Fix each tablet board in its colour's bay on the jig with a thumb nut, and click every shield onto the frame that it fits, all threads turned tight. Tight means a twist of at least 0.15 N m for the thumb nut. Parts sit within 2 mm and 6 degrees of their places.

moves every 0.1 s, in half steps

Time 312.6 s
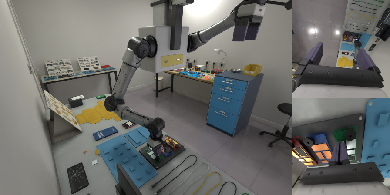C524 R515654405503600498421501439003e449598456 L597506400500600500420500440094e637473470

R501500499501500501500
R504500493504498504500
R506502492504498504500
R503506494
R500510500
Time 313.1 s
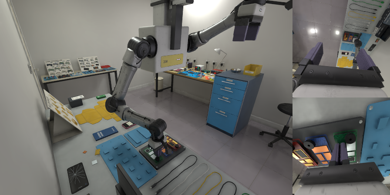C524 R515655404500600500422500438003e451599454 L597506400500600500420500440094e637473470

R501510501
R501510501
R501512501
R501514501
hold
hold
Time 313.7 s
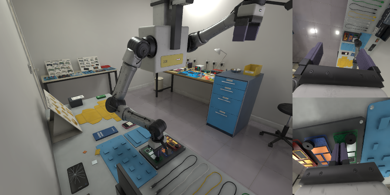C524 R515655404500600500422500438003e451599454 L597506400500600500420500440094e637473470

hold
hold
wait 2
R500488500500502500500
R494466500500502500540
R460456496500504500540
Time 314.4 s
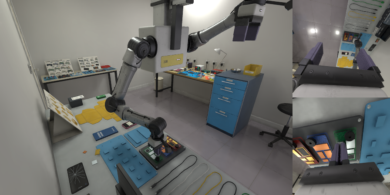C524 R515651404500600500421500439003e450599454 L598506400500600500420500440094e637473470

R418464493500504500540
R387480492500504500540
R377492490500504500540
R373498489500506500536e423444530
R373500489e430444531
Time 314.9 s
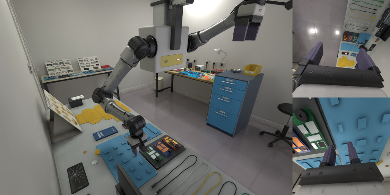C524 R485647401501600500418500442040e431587459 L597506400500600500420500440094e637473470

R374500490499504501500
R373500489499504501500
R373500489500506500500
R373502489
R374500490500504500500
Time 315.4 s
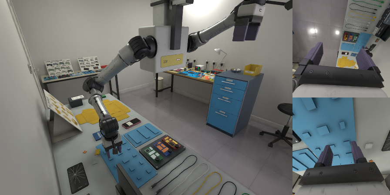C524 R452647399501600500416501445053e416572465 L597506400500600500420500440094e637473470

R374500490499504501500
R383502491500506503500
R398508492
R434518494500504500500
R468528498500504500500
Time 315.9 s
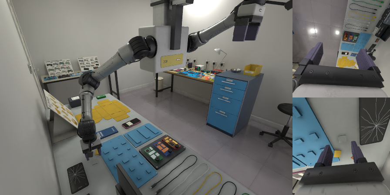C524 R427650397500600500414500449053e411564467 L597506400500600500420500440094e637473470

R494522500
R500508500
hold
hold
hold
hold
